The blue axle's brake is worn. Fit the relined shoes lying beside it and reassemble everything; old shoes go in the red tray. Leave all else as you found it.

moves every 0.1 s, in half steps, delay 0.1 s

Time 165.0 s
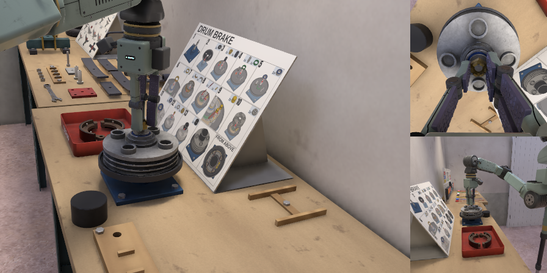C523 R471568431500600500533500594021e430523353

R500502500500624500500e504508500
R499502502500620500500e500498500
R499502502500620500500e500498500
R501502503500620500500e503504499
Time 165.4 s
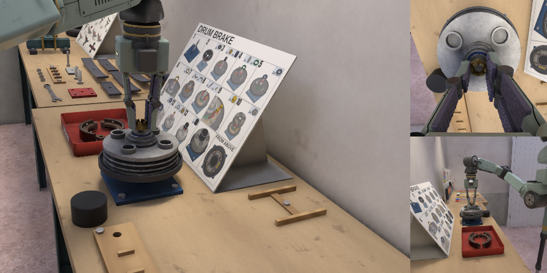C523 R471569431500600500594500535021e429523352

R502502501500620500500e502502501
R502502501500620500500e501504498
R502502501500620500500e500502500
R502502501500622500500e498498499
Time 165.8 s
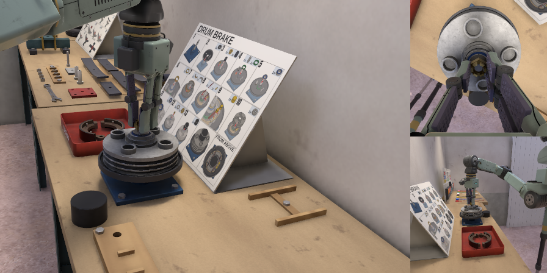C523 R471569431500600500582500442021e429523352

R502502501500622500500e501502498
R502502501500622500500e506508499
R502502501500620500500e498500499
R502502501500624500500e500500500
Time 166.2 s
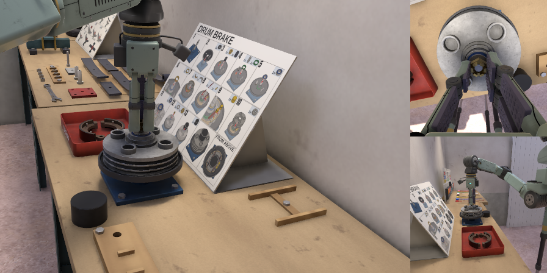C523 R471569431500600500509500400021e430524352

R502502501500622500500e500500500
R502502501500620500500e500500500
R502502501500620500500e503506499
R502502501500622500500e496492500
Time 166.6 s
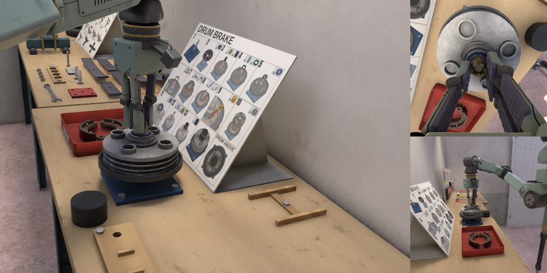C523 R471569431500600500429500429021e429523353

R502502501500622500500e496494500
R502502501500612500500e490484501
R502502501500576500500
R500502500500536500510
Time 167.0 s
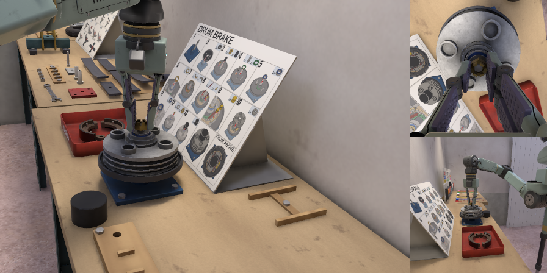C523 R471569431500600500400500504021e428522353

R500502500500510500508
hold
hold
hold
